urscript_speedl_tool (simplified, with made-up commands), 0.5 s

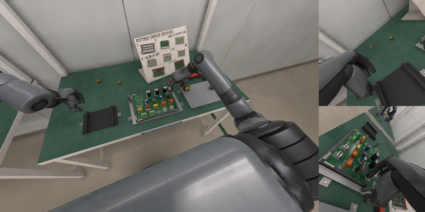R 113 497 489, -5 98 17, -99 -3 -13, 28, tips 17 16 123, 26 76 125, 6 44 74, -13 40 67. L -387 429 291, 0 100 0, 31 1 -95, 35, tips 17 -21 124, 26 -72 125, 6 -72 125, -13 -40 66. Base. Head -21 56. Camera 578, 0 83 56, 100 0 0

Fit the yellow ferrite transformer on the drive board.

right: speedl(in_tool([-0.067, -0.155, 0.019, 0.00, 0.01, -0.04]), a=5)
right: rq_move(181)
right: set_thumb([0.000, 0.000, 0.000])
right: set_index([0.000, 0.000, 0.000])
right: set_middle([0.000, 0.000, 0.000])
right: set_ring([0.000, 0.000, 0.000])
left: speedl(in_tool([0.000, 0.000, 0.000, 0.00, 0.00, 0.00]), a=5)
left: rq_move(163)
left: set_thumb([0.000, 0.000, 0.000])
left: set_index([0.000, 0.000, 0.000])
left: set_middle([0.000, 0.000, 0.000])
left: set_ring([0.000, 0.000, 0.000])
set_base([0.000, 0.000, 0.000])
set_head([0.00, 0.00])
